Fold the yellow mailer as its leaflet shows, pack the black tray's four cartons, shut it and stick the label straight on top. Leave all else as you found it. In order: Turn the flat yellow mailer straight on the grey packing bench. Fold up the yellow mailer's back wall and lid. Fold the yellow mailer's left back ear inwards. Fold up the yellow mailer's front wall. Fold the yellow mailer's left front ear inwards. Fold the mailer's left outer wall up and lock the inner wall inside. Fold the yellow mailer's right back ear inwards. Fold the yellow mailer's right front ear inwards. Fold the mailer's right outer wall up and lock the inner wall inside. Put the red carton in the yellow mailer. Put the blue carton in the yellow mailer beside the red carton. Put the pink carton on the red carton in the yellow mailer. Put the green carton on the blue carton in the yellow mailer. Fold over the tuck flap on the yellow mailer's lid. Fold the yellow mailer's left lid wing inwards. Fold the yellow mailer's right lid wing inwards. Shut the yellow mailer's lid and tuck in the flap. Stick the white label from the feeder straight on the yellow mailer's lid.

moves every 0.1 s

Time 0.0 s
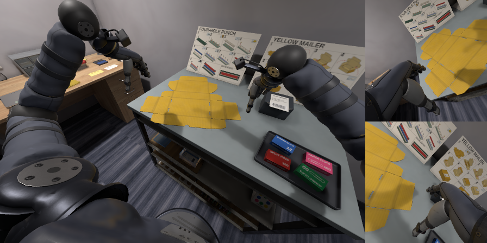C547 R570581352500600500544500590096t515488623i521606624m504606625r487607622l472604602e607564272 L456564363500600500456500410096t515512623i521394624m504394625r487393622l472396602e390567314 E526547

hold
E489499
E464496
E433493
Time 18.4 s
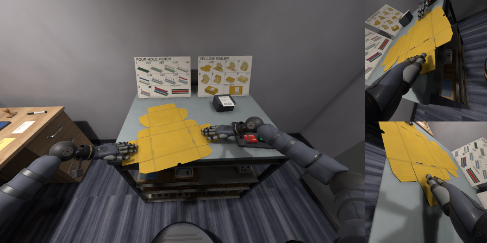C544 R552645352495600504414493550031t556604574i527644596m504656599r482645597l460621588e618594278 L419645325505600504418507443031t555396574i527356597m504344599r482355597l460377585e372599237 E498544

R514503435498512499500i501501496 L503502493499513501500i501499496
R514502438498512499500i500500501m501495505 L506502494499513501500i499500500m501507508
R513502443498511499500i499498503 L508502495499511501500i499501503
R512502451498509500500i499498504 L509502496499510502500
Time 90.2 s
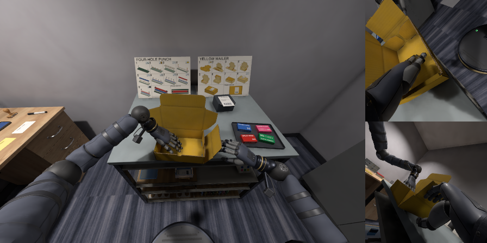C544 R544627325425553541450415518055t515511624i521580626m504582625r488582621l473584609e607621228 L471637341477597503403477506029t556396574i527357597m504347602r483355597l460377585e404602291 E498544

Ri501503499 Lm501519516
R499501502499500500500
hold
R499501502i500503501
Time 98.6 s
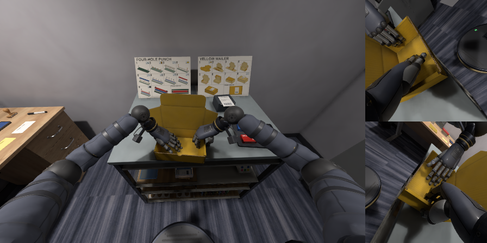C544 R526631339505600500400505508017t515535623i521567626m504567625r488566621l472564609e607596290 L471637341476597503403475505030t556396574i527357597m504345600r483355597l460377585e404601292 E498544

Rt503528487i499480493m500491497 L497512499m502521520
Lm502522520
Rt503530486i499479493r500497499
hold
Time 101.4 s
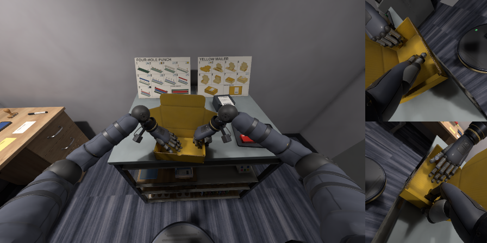C544 R526632340518598500402518509004t515539622i521558624m505558623r487559620l472560609e603595295 L471637342476597503403475505029t556396574i527357597m503347602r483355597l460377585e404601293 E498544

hold
R498512502499499499500 Lm503519517
R498510502499499501500t503522490i499489496m500497499
R499504502499500508500t501506498i500497499m500499500r500499500 Lm503519516
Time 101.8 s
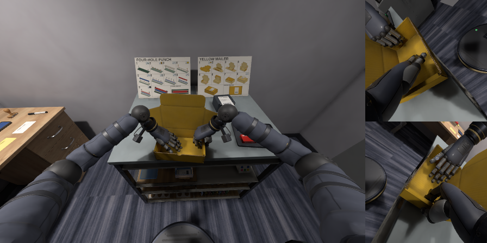C544 R526631340516599500402516508004t515539622i521558624m505558623r487558620l472560609e603595295 L471637342476597503403475505029t556396574i527357597m504346602r483355597l460377585e404601292 E498544

R500494502500500513500t500499500i500501500m500501500r500501500l500501500
R501478502501500514500t500498500i500503500m500503500r500503500l500503500
R501465502501500514500t500498500i500504500m500504500r500504500l500504500
R501465501501500514500t500498499r500504500l500505500 Lm501520518
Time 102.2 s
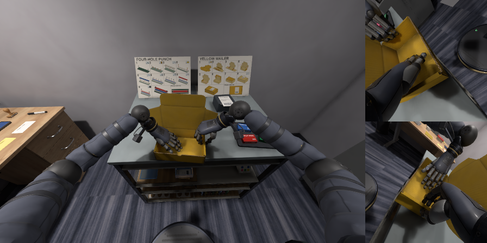C544 R526621339495600501400495508012t515535623i521561624m505562623r487562620l472564609e608595290 L471637341476597503403476505029t556396574i527357597m505346601r483355597l460377585e404601292 E498544

R500474501501500516500i500501500m500501500r500502500l500503500 Lm501520518
R498483502501500522500t500496500i500501500r500502501l500505500
R495491502501500528500t500495501i500502501m500502501r500502501l500503500
R494498503502500529500t500495502i500503501m499503502r500503501 Lm501521519
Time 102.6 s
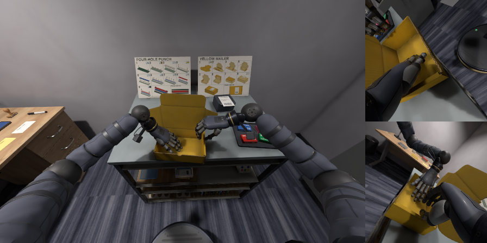C544 R523613339461592503408461508017t515531623i521563625m505563624r487564621l473569609e612598282 L471637341476597503403475505030t556396574i527357597m505346601r483355597l460377585e404601292 E498544

R495505503502500525500t500496502i500503501
R497513503501500516500m499502501
R498518502500500508500
R498519502500500503500m500501500 Lm501521519
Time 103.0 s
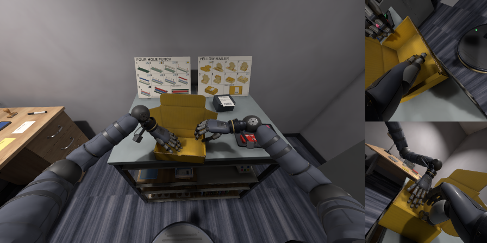C544 R521618340443582505418443507020t515531624i521566625m504566625r487566621l473569609e610608275 L471637341476597503403476505030t556396574i527357597m505346601r483355597l460377585e404601292 E498544

R499518501
R500514501t499493501
Rt499488502
Rt500484503 Lm501521518
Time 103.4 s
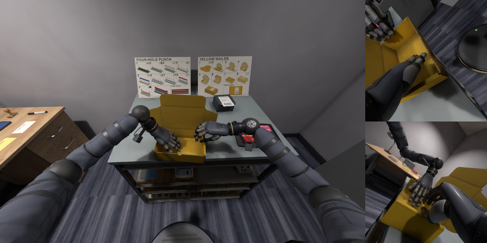C544 R521620340443582506419442506012t515539622i521566625m504566625r487566621l473569609e609609274 L471637341476597503403475505030t556396574i527357597m504346601r483355597l460377585e405601292 E498544

Rt500481503
Rt500479503
R501508502t500477504 Lm502522518
Rt500470503i500506500m500505500r500506501l500505500
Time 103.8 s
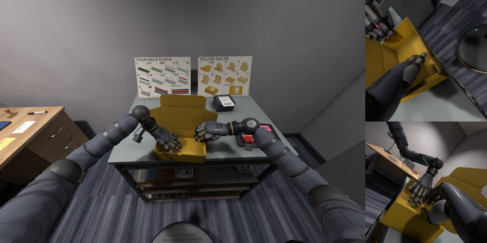C544 R521619340443582506419442506014t516537622i521566625m504566625r487566621l473569609e609609274 L471637341476597503403476505029t556396574i527357597m504346601r483355597l460377585e405601292 E498544

R502507502t500459501i500514500m500514500r500513501l500514500 Lm502522519
R502507503t500450498i500518500m500517500r500517500l501514500
R504509505t500447497i500513500r500513500 L496513502498499510500
R505512509499499499500t499450496l500505500 L497512504m502523520
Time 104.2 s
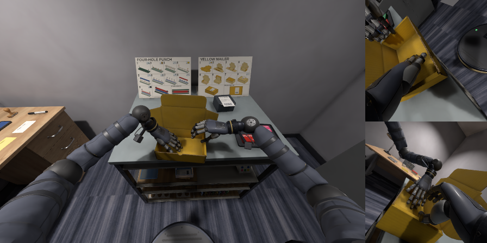C544 R520617341442581506419442506044t517524624i521584625m504583625r487584622l473583609e610609276 L471637342475597503403475505030t556396574i527357597m505345599r483355597l460377585e406601293 E498544

R506515515499497499500t497455495l499504500 L497512508498498510500m502524521
R506516521499496499500t498459495 L495512512498496509500m501525522
R505516526499496499500t496461495 L493512515498495509500
R503517528499495499500t491464495 L492512518498494509500m497526523
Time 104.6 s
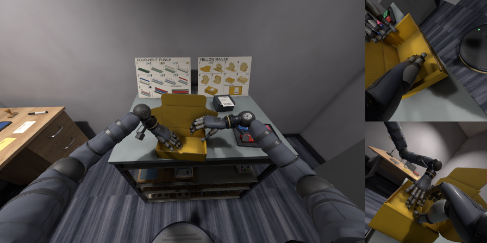C543 R519617348442581502419442502049t531520624i521584625m504584625r487585622l472587609e604609283 L471637346475597501403475501031t556396574i527357597m512344598r483355597l460377585e407601295 E498544

R502517527500495499500t486467496e485497519 L490512518498494509500
R501517524500496499500t484470496 L489512516498494508500
R501516519501497499500t482474497 L490511513m492529526
R500514515501497500500t482476497 L492508509499496508500m491530526
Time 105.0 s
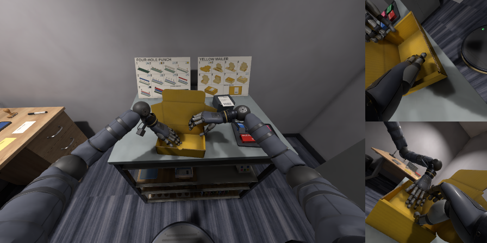C543 R518617354443582499418443499050t525519623i521584625m504584625r487585622l472587609e599606290 L469637350475597499403475497031t556396574i527357597m512343598r483355597l460377585e408600296 E498544

R501505510t485480497 L495500506m491531526
R503496506500499500500t486480497 L498487503499497508500m492532525
R505488504500501499500t489482498 L501467502m491528520
R510484502499504496500 L502453500499498506500m493522513
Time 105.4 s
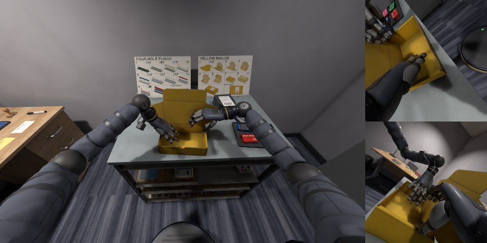C544 R519613354444583499417444500067t510502621i521584625m504584625r487585622l472587609e599604289 L469626348470595498405470495016t556396574i527357597m501374623r483355597l460377585e408596296 E498544

R521483498498511491500t500499501 L501450498500498503500m499492495
R532487495497518485500t505507503 L493460494500495499500m503478486
R538491495497522482500t506509503 L479473486502486493500m505476484
R539494497496523482500t504506502 L466484480503478488500m503486489
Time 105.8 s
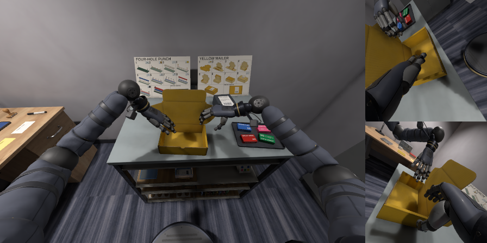C544 R531609354461592507410461521063t513506623i521584625m504584625r487585622l472587609e611596284 L465612346474596496405473484025t556396574i527357597m503356611r483355597l460377585e403591297 E498544

R540496498495524483500t502503501 L460493477502475485500m502492492
R542498499495526485500 L460498478501474484500m500495494
R547500499495528488500e526474477 L463502482499473483500
R549502500495529491500e523476476 L467504486497474483500m500498498
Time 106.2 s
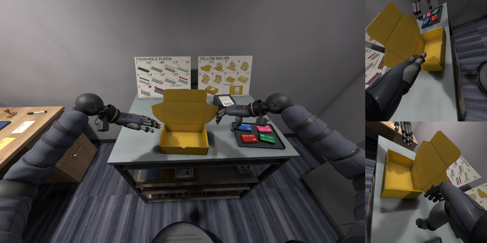C544 R555608353488599510423485562060t515509624i521584625m504584625r487585622l472587609e624585275 L449610336504600492417499444029t556396574i527357597m504347603r483355597l460377585e384596275 E498544

R547505501495529493500 L470503490495475482500
R544509501495529495500 L473502493493477480500
R542511502495530496500 L477500495491480478500
R540512502496530497500 L482498497490482477500
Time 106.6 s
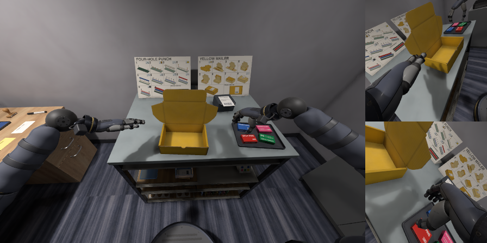C544 R572611354498600506451494587060t515509624i521584625m504584625r487585622l472587609e631578266 L440610333533594489439512422029t556396574i527357597m504346602r483355597l460377585e374596255 E498544

R539514501496530498500 L486495498489484476500
R536515501496529500500 L489494499489486476500
R529513501497524500500 L491494500490489480500
R520509501499517500500 L494496501492492485500
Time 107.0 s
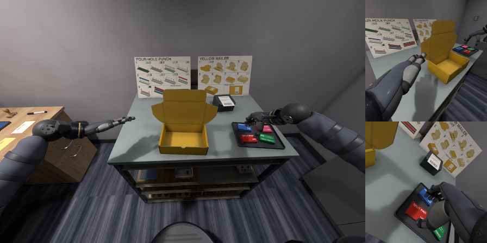C544 R588617354500600500493500600060t515509624i521584625m504584625r487585622l472587609e633576262 L435607333567573486464516408029t556396574i527357597m504346602r483355597l460377585e373598245 E498544

R510505501499509500500 L498498501496496492500
L500500500
R500501500500500500500
hold
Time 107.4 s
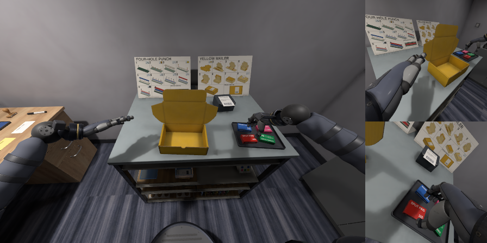C544 R589618354500600500498500600060t515509624i521584625m504584625r487585622l472587609e633576261 L435606333570570486466515407029t556396574i527357597m504346602r483355597l460377585e374599244 E498544

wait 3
R500500499
hold
hold
R500508500
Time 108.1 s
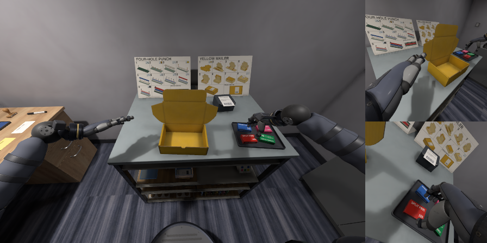C544 R589618354500600500498500600060t515509624i521584625m504584625r487585622l472587609e633576261 L435606333570570486466515407029t556396574i527357597m504346602r483355597l460377585e374599244 E498544

R500518501500501500500
R500528501
R500532501
R500529500
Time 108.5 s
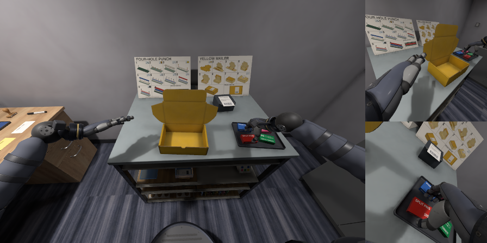C544 R589629354500600500499500600060t515509624i521584625m504584625r487585622l472587609e632580261 L435606333570570486466515407029t556396574i527357597m504346602r483355597l460377585e374599244 E498544

R500522499
R499511499
hold
R500500500
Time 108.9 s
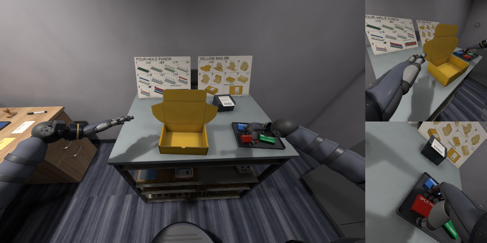C544 R589635354500600500499500600059t515510624i521584625m504584625r487585622l472587609e631582261 L435606333570570486466515407029t556396574i527357597m504346602r483355597l460377585e374599244 E498544

hold
Rt500504500i500496500m500496500r500496500l500496500
Rt500505500i500490500m500490500r500490500l500489500
Rt500505500i500495500m500495500r500495500
Rt500504500i500495500m500495500r500495500l500497500
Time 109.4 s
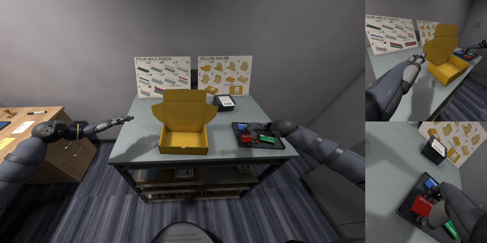C544 R589635354500600500499500600048t515514624i521577625m504577625r487578622l472577609e631582261 L435606333570570486466515407029t556396574i527357597m504346602r483355597l460377585e374599244 E498544

Rt500504500i500497500m500497500r500497500l500499500
Rt500504500
Rt500502500i500499500m501500500r500495500l500496500
Rt500507499i500498499m500500499
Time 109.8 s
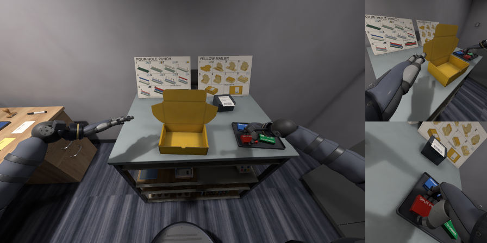C544 R589635354500600500499500600046t515515624i521576625m504576625r487574622l473575610e631582261 L435606333570570486466515407029t556396574i527357597m504346602r483355597l460377585e374599244 E498544

Rt500512498i500496499m500499499r500498499
Ri500495499m500498499r500498499
R500500500t500512499i500493500m500496500l500498500
Rr501498500
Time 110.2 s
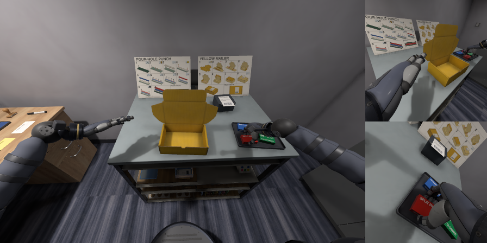C544 R589635354500600500499500600043t516517624i521575625m504575625r487575622l473573610e631582261 L435606333570570486466515407029t556396574i527357597m504346602r483355597l460377585e374599244 E498544

R500498500
R500490500
R499480500t499511498
R495472498500500501500
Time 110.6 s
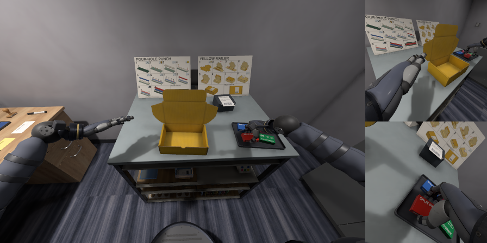C544 R589629354500600500499500600043t515517625i521575626m504575625r488575622l473572610e632580261 L435606333570570486466515407029t556396574i527357597m504346602r483355597l460377585e373599244 E498544

R488469496500499503500
R472470492499498506500
R456474488499497509500
R445480488499496509500e492508516
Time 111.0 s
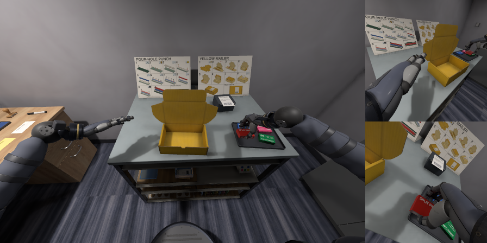C544 R574617350490599499496500600043t515517624i521575626m504575625r488575622l473572610e631579263 L435606333570570486466515407029t556396574i527357597m504346602r483355597l460377585e373599244 E498544

R441485489499497509500
R439490494499499507500
R438493498499503504500
R437495503500509502500
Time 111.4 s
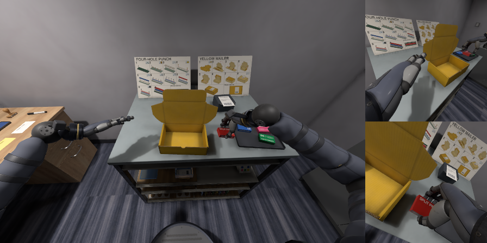C544 R548613348481598498498501600043t515517624i521575626m504575625r488575622l473572610e622588276 L435606333570570486466515407029t556396574i527357597m504346602r483355597l460377585e373599244 E498544

R437497505500513500500
R436498504500510499500
R436499503501505499500e446511541
R437500502501502498500e445505536
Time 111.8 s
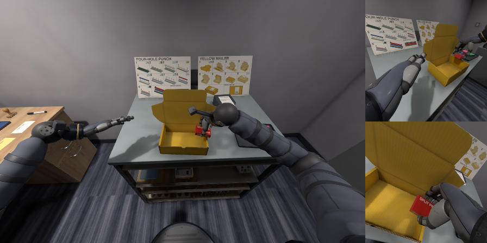C544 R520612350483598501510500599043t515517624i521575626m504575625r488575622l473572610e599596296 L435606333570570486466515407029t556396574i527357597m504346602r483355597l460377585e374599244 E498544

R437501502500500497500e442503532
R437502502500499497500e440500527
R440503501500499497500e443497521
R454502501500500497500e456495514
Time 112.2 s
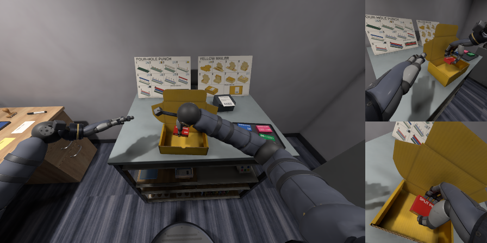C544 R497613351487599501510500600043t515517624i521575626m504575625r488575622l473572610e574596308 L435606333570570486466515407029t556396574i527357597m504346602r483355597l460377585e374599244 E498544

R471501500500500498500e473492510
R487500500e489493506
R497500500
hold
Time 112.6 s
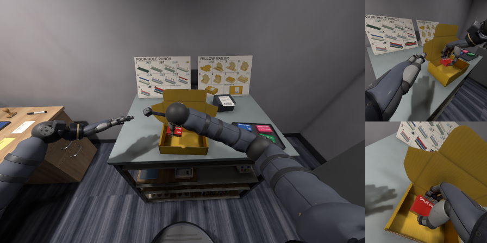C544 R489614351489599501510500600043t515517624i521575626m504575625r488575622l473572610e567593311 L435606333570570486466515407029t556396574i527357597m504346602r483355597l460377585e373599244 E498544

hold
R499504501500497495500e499491504
R498510502499495491500t501512499r500498499e497484508
R499521502499496492500e498493504
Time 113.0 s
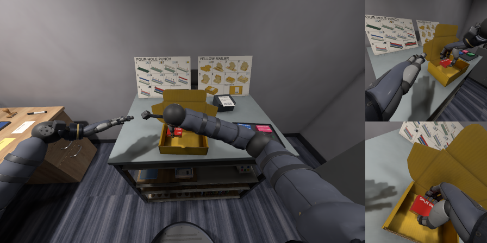C544 R489617352497600500505500600043t515517624i521575626m504575625r488575622l473572610e566590312 L435606333570570486466515407029t556396574i527357597m504346602r483355597l460377585e374599244 E498544

R500531501500498495500e499507497
R500536500e501514493
R500534500t500510498i499495499r500499500e502514493
R501526499t500509498
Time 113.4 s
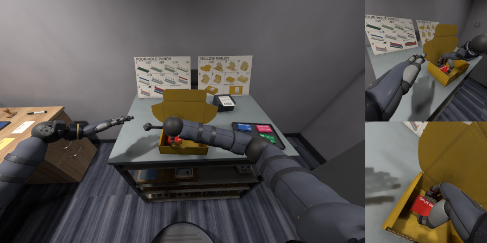C544 R489631352500600500504500600043t516517625i521575626m504575625r488575622l473572610e566594310 L435606333570570486466515407029t556396574i527357597m504346602r483355597l460377585e374599244 E498544

R500517499t500508499m500498499
R500508500t500510499m500497499
Rt500511498i500494499
Rt500512498
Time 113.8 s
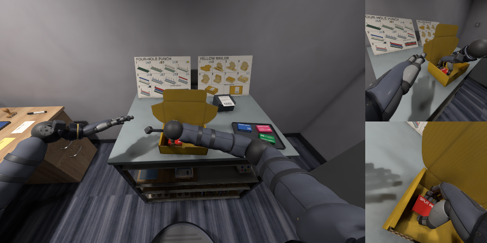C544 R489635352500600500504500600043t516517624i521575626m504575625r488575622l473572610e567597309 L435606333570570486466515407029t556396574i527357597m504346602r483355597l460377585e374599244 E498544

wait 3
Rt500506500i500497500m500498500r500499500
Rt501500500i500499500m500499500r500499500
Rt500499500i500502500m500502500r500502500l500502500
Rt500498500i500503500m500503500r500503500l500503500
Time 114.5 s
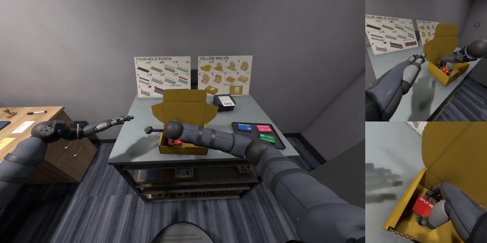C544 R489634352500600500504500600046t516515624i521577626m504576625r487576622l473573610e567596309 L435606333570570486466515407029t556396574i527357597m504346602r483355597l460377585e374599244 E498544

Rt500497500i500504500m500504500r500505500l500505500
Rt499493500i500507500m500507500r500509500l500512500
Rt499495500m500506500
Rl500508499
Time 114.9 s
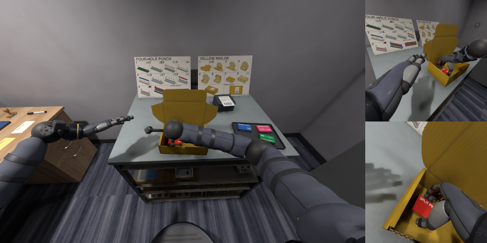C544 R489634352500600500504500600059t515509625i521584626m504583625r487584622l473585610e567596309 L435606333570570486466515407029t556396574i527357597m504346602r483355597l460377585e374599244 E498544

hold
hold
R500495500
R500486500
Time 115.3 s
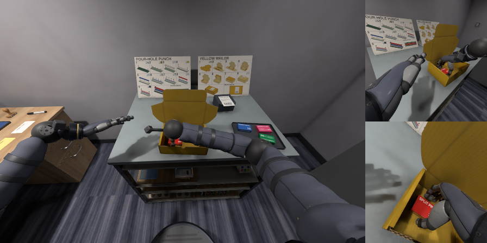C544 R489633352500600500504500600060t515509625i521584626m504584625r487585622l473587609e567596309 L435606333570570486466515407029t556396574i527357597m504346602r483355597l460377585e374599244 E498544

R501473500500501502500
R505459500500503505500
R510459499500504507500e511487504
R515471499500503507500e517491501
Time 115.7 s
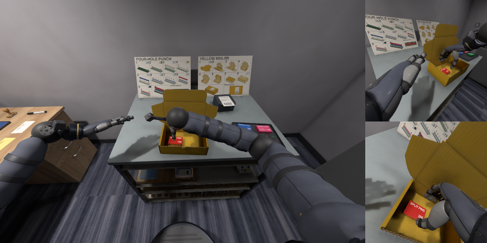C544 R491619352493600500508500600060t515509625i521584626m504584625r487585622l473587609e569592311 L435606333570570486466515407029t556396574i527357597m504346602r483355597l460377585e374599244 E498544

R526483499500502506500e528497495
R541489498500502506500e543501487
R553492497500501505500e554501480
R560494496500500504500e558500474
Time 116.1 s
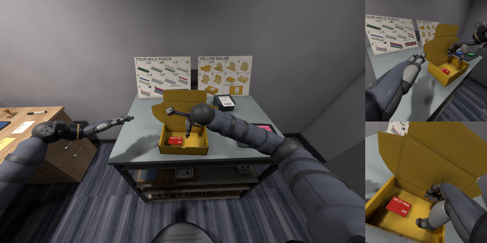C544 R510613351484599501510500599060t515509625i521584626m504584625r487585622l473587609e586592306 L435607333570570486466515407029t556396574i527357597m504346602r483355597l460377585e374600244 E498544

R561496496500500503500e558496470
R561498497500500502500e555492466
R561499497500496501500e554488460
R561500496500491500500e553482454
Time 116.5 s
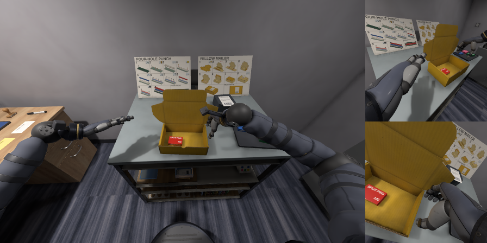C544 R536612349481598501506500600060t515509625i521584626m504584625r487585622l473587609e611588291 L435606333570570486466515407029t556396574i527357597m504346602r483355597l460377585e374599244 E498544

R561500496500489500500
R561500497499490500500
R559501503499494498500
R557503513500499496500
